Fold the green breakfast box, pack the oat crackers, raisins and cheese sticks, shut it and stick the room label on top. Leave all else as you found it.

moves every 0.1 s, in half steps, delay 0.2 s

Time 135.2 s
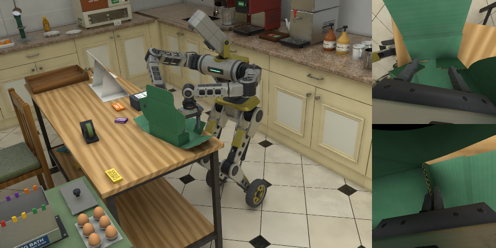C528 R440742703487598487429500570030e436661776 L488729662498600499411498455075e561676664

R509432509
R514408513e511448528
R522406528
R534422545
R545462559503502499500
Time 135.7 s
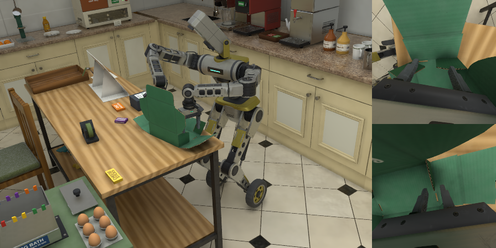C528 R443725706487598486429500570030e438650783 L488729662498600499411498455075e561676664

R548498561504502497500
R534512541
R514506518
R503504504503500499500
hold
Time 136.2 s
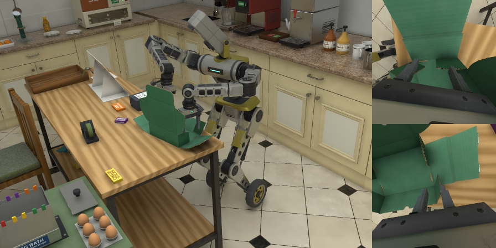C528 R453718719487598487430500571030e438646792 L488729662498600499411498455075e561676664

hold
hold
hold
R497504496
hold
R497504496
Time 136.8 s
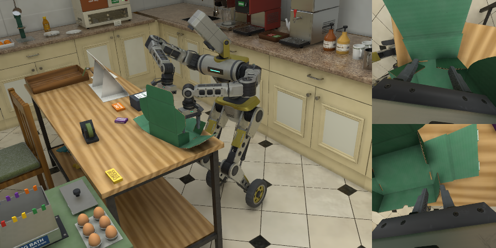C528 R453719719488598488430500571030e438646791 L488729662498600499411498455076e561676664

hold
hold
R499520497500500500528
R499536497e498506490
R501546498e498510486
R502544496e498512486
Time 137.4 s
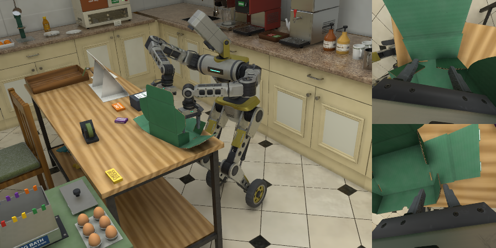C528 R453724719487598488430500571058e437647790 L488729662498600499411498455075e561676664

R503540493e499514484
R505532489e502510483
R507520490
R503512495
R499506497
